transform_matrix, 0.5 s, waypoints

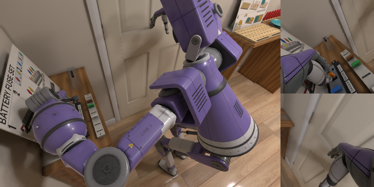R 436 -212 222, 0 0 -100, 100 0 0, 96, tips 15 -12 123, 21 106 124, 4 106 125, -13 107 122. L 475 438 70, 4 -2 -100, -91 40 -5, 4, tips 15 -36 125, 25 -55 125, 6 -56 125, -10 -43 56. Base. Camera -11 514 588, 42 -51 -75, -77 -63 0
right matrix: 0.000 1.000 0.001 0.436 1.000 0.000 0.000 -0.212 0.000 0.001 -1.000 0.222; gripper: 0.096; thumb: 0.015 -0.012 0.123; index: 0.021 0.106 0.124; middle: 0.004 0.106 0.125; ring: -0.013 0.107 0.122
left matrix: -0.406 -0.913 0.041 0.475 -0.914 0.405 -0.024 0.438 0.005 -0.047 -0.999 0.070; gripper: 0.004; thumb: 0.015 -0.036 0.125; index: 0.025 -0.055 0.125; middle: 0.006 -0.056 0.125; ring: -0.010 -0.043 0.056
base: 0.000 0.000 0.000

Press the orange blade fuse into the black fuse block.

right matrix: 0.000 1.000 0.000 0.436 1.000 0.000 0.000 -0.212 0.000 0.000 -1.000 0.222
left matrix: -0.381 -0.924 0.039 0.474 -0.925 0.381 -0.009 0.437 -0.006 -0.040 -0.999 0.066; gripper: 0.000; thumb: 0.017 -0.052 0.119; index: 0.022 -0.047 0.123; middle: 0.005 -0.048 0.122
